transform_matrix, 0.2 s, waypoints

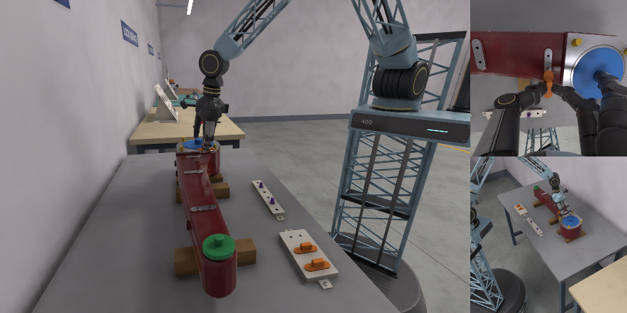R 577 -493 187, 3 -15 -99, -60 -79 11, 5, tips 0 -14 175, 30 96 176, 0 14 177, -30 94 176. Camera 1149 125 441, -72 -60 -34, -64 76 1
matrix: 0.796 -0.604 0.028 0.577 -0.594 -0.790 -0.153 -0.493 0.115 0.105 -0.988 0.187; gripper: 0.005; thumb: 0.000 -0.014 0.175; index: 0.030 0.096 0.176; middle: 0.000 0.014 0.177; ring: -0.030 0.094 0.176

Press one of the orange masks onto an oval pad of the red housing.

matrix: 0.796 -0.605 0.030 0.577 -0.594 -0.789 -0.156 -0.493 0.118 0.107 -0.987 0.187; gripper: 0.000; thumb: 0.000 0.006 0.164; middle: 0.000 -0.018 0.160
